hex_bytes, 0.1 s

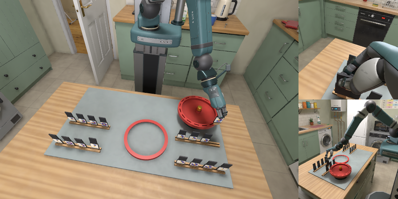R 340 480 395, 53 84 -8, -14 -1 -99, 0, tips 15 38 124, 21 52 126, 4 54 125. Base. Camera 1479, 3 72 69, 100 -5 0

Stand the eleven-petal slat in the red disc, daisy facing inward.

7CA71178E81D7F27EBFFF800800800800800800800800800800800800
